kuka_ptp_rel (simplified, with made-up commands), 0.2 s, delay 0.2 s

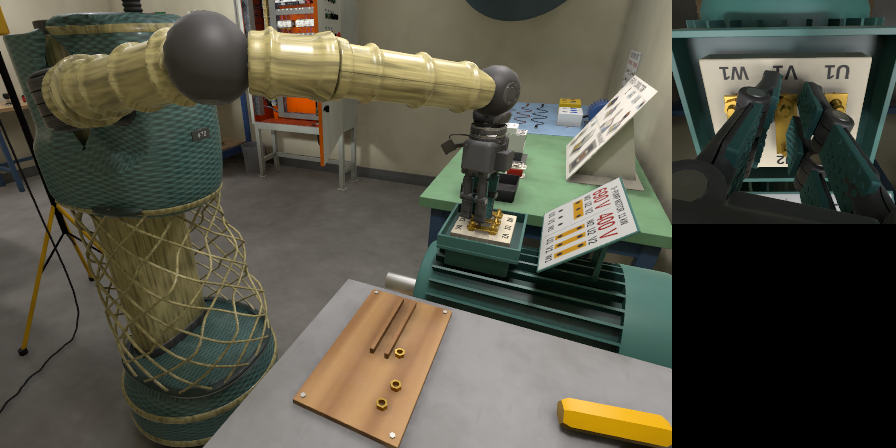R joints 101 14 72 68 105 80 -110, 904 29 89, 0 0 -100, 32 95 0, 17. Torso joints 580. Base. Camera 978 -737 420, -42 79 -44, 89 45 -3

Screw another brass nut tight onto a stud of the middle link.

PTP_REL {A1 -1.39, A2 0.53, A3 2.53, A4 0.29, A5 -2.28, A6 1.20, A7 -15.36}
SET_torso({t1 1.1})
